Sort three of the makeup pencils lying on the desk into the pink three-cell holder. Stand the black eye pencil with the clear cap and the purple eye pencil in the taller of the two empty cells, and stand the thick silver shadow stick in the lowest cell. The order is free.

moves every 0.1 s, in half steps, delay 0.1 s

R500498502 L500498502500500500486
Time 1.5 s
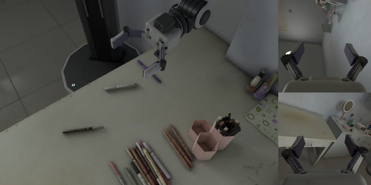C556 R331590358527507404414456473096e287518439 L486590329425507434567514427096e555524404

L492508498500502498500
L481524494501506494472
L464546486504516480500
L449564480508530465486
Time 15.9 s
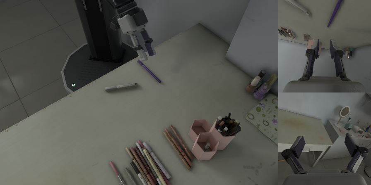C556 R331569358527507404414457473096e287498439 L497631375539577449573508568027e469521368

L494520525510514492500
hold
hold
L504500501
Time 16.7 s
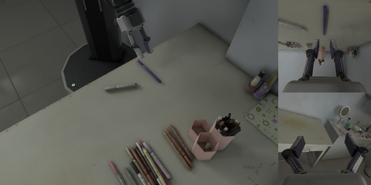C556 R331569358527507404414457473096e287498439 L496636379538578450579500561027e466528367

L502552502
L502548502
L502540502
L502530502
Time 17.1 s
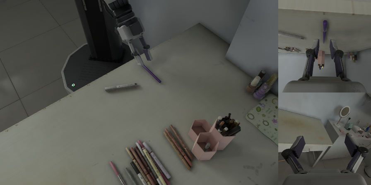C556 R331569358527507404414457473096e287498439 L496645379539578450579500561027e466537367

L502522502
L502514500
hold
hold
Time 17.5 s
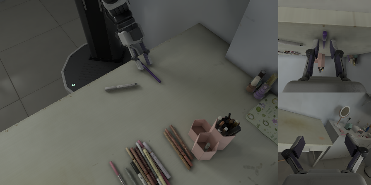C556 R331569358527507404414457473096e287498439 L496649379539578450579500561027e467540367

L502500502500500502490
L502500502500500500490
L502500502500500500473
hold
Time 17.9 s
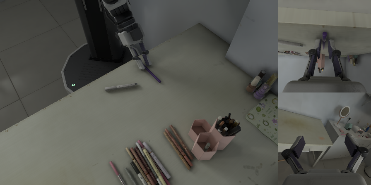C556 R331569358527507404414457473096e287498439 L496650379538578450579500561008e467540367

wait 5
L502500500
hold
hold
L502478498498498502500
L505454495496494507500
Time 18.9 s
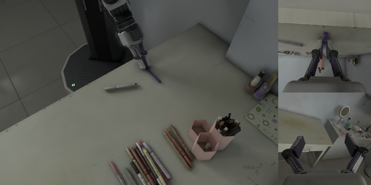C556 R331569358527507404414457473096e287498439 L496649379538578450579500561008e467539367

L507434489488480518500
L510428484479464530500
L512432476470452540500
L512440472468448544500
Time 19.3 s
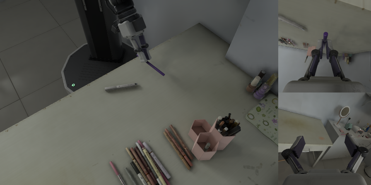C556 R331569358527507404414457473096e287498439 L497635376535578448563521575008e473525366

L516446467467446546500
L517446463465446545500
L518448457465446545500
L520452455465444545500
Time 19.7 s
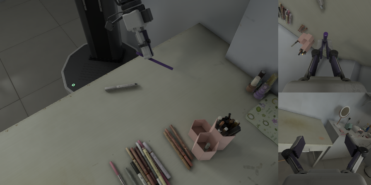C556 R331569358527507404414457473096e287498439 L500625368531576443522553582008e486512368

L522456450467444546500
L524456446467444548500
L525460444465446545500
L526462440465446545500
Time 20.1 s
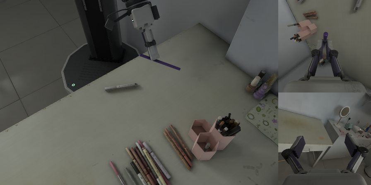C556 R331569358527507404414456473096e287498439 L504617358530572438474569568008e499503372

L526468438465446545500
L527470436467446548500
L529474437467446546500
L529476435467446546500
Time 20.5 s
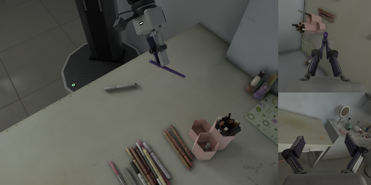C556 R331569358527507404414456473096e287498439 L509611345532568434433566535008e507498376

L529482437467444546500
L527484436465446545500
L526488438465446545500
L526490440467446546500
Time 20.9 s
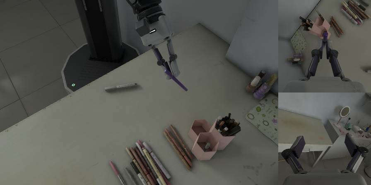C556 R331569358527507404414456473096e287498439 L514608332537563432411544492008e509497376

L525494444470448542500
L524496446473456537500
L521498451479468528500
L520498457485478519500
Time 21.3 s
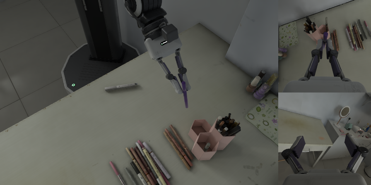C556 R331569358527507404414456473096e287498439 L519608321542561433410516459008e508499375

L512498474492488510500
hold
L502498500
hold
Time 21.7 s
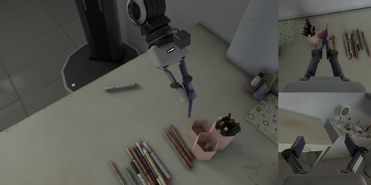C556 R331569358527507404414456473096e287498439 L520608317543561433412511454008e508499375

hold
L512500484
L524500464
L537502443
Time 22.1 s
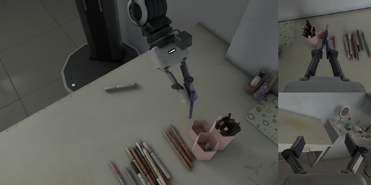C556 R331569358527507404414456473096e287498439 L522608314543561433412511454008e509501375

L543506436
L539524443
L528542459500502500500
L513558478
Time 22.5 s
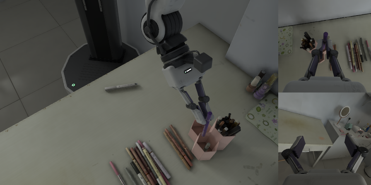C556 R331569358527507404414456473096e287498439 L529613303543561433412511454008e511508373

L503564495
L498560502
L497552503
L499542504
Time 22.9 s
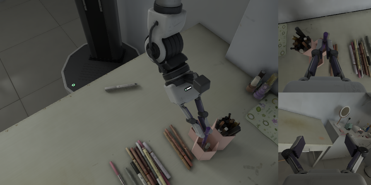C556 R331569358527507404414456473096e287498439 L530624302542561433412511454008e508518369

L499536504
L499526504
L499518504
L500508502
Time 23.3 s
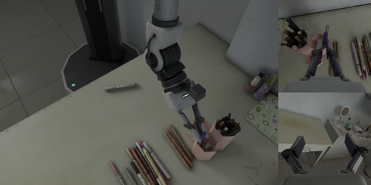C556 R331569358527507404414456473096e287498439 L529630302542561433412511455008e507524368

L500502502500500500510
hold
hold
hold
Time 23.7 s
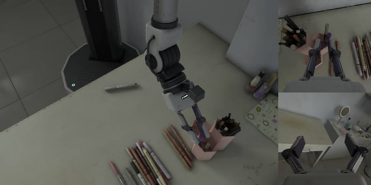C556 R331569358527507404414456473096e287498439 L529631302542561433412511455018e507524368

hold
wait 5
L490482518
L480466532502502498500
L470454544516512491500
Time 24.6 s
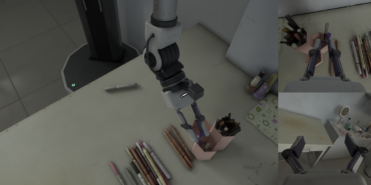C556 R331569358527507404414456473096e287498439 L527628305542561433411512455018e507520368

L466456550532524485500
L467466546543536481500
L471478539550540478509
L470486534550540478500
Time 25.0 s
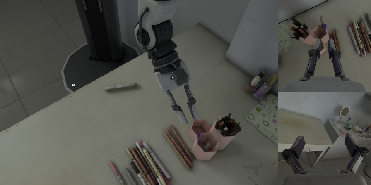C556 R331569358527507404414456473096e287498439 L521621313537572442407531479018e508508372

L466490533548538480500
L463492535545536481500
L463494537543534481500
L459496538543534483500
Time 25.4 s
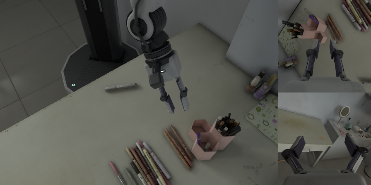C556 R331569358527507404414456473096e287498439 L514620319535583456411544513027e503502373

L456500541543532483500
L451502544543532483500
L446506547543534481500
L439508552545536481500
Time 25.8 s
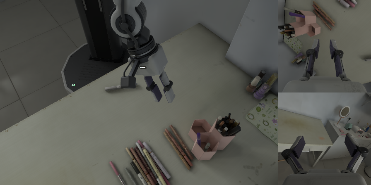C556 R331569358527507404414456473096e287498439 L505620327538588472423547544027e491499372

L434512557548538480500
L427516561550538480500
L419522568552542477500
L412528572557544476500
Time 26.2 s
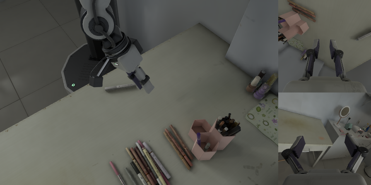C556 R331569358527507404414456473096e287498439 L491623338546588490445537575027e471502373

L410532572559546476500
L415536567556544478500
L427536559552540479500
L445536545540530484500
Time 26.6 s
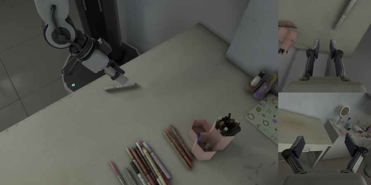C556 R331569358527507404414457473096e287498439 L475629351559580506475512596027e448512376

L462534530529520490500
L482524516515512495500
hold
hold
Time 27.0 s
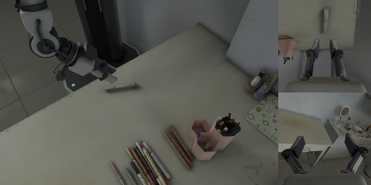C556 R331569358527507404414457473096e287498439 L469634354564576510485500599027e442520377

hold
L502498502
hold
L502510500
L502532500
L504548501498498500500
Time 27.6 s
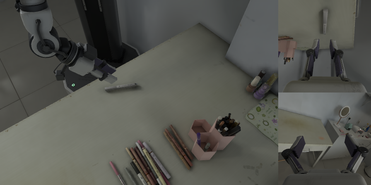C556 R331569358527507404414457473096e287498439 L469636354564576510485500599027e442522377

L504554501
L502546500
L502540502500500502500
L502530502
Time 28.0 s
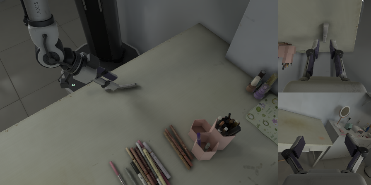C556 R331569358527507404414457473096e287498439 L469645354564576510484500599027e444531375

L502522502
L502512502
hold
hold
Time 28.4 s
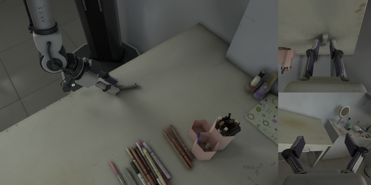C556 R331569358527507404414457473096e287498439 L469649354564576510484500599027e445534374

L502498502500500500473
hold
hold
L502500500
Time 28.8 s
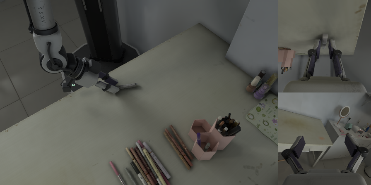C556 R331569358527507404414457473096e287498439 L469649354564576510484500599010e445534374

hold
hold
hold
L506480499496498501500
L509458498491494502500
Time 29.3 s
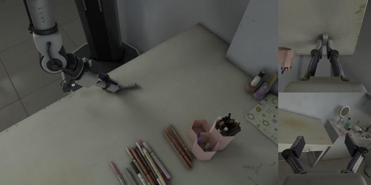C556 R331569358527507404414457473096e287498439 L470649354564576510484501599010e445533374

L513440495478478507500
L518438492467462511500
L525440487456452515500
L532446487452448514500
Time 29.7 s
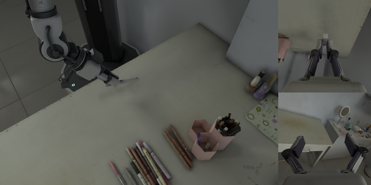C556 R331569358527507404414457473096e287498439 L473637352557582506463519591010e447518375

L536452484450446513500
L539454480450446513500
L540458478452448514500
L542462479456452515500
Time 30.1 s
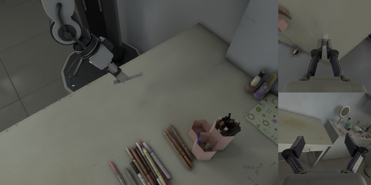C556 R331569358527507404414457473096e287498439 L479628348548588497432539562010e456506375

L542468479458454513500
L544472479460458512500
L542476479463460510500
L544476479463460510500
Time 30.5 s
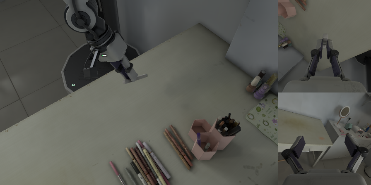C556 R331569358527507404414457473096e287498439 L487623344542589486415545529010e467499375

L544478479463460510500
L546480478463460510500
L548484478461460510500
L551484475459458509500
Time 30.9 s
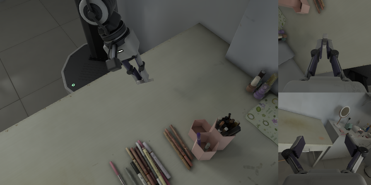C556 R331569358527507404414457473096e287498439 L496619339541588476409541494010e478496374

L553484473457456511500
L556486472454452512500
L560488470452450514500
L560490470452448514500
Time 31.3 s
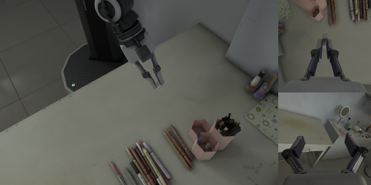C556 R331569358527507404414457473096e287498439 L506617334544582464414526456010e489496374

L560494472452450514500
L555496473456454513500
L550498476467466509500
L543500481478478505500
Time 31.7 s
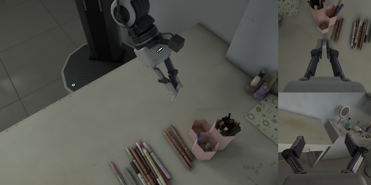C556 R331569358527507404414456473096e287498439 L517616328549575456430503428010e499499373

L527500490489488502500
L513498497
L502498500498498500500
hold
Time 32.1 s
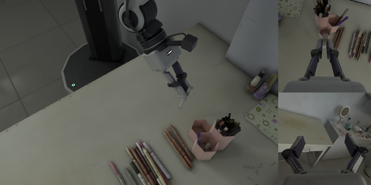C556 R331569358527507404414456473096e287498439 L520616326551573455434499425010e501501373

hold
hold
hold
L517498489
L530498476500502502500
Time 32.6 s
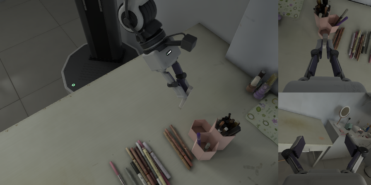C556 R331569358527507404414456473096e287498439 L520616326551573455434499425010e502501373

L546500461
L553504455
L553512455
L546522461
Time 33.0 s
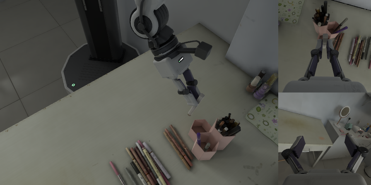C556 R331569358527507404414456473096e287498439 L529617318550574454434498425010e510505373

L528536478
L510546494
L500546502
L497542505
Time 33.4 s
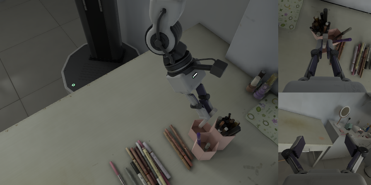C556 R331569358527507404414456473096e287498439 L533624314550573454434498425010e510513371

L497534505
L497530505
L497520503
L500514502
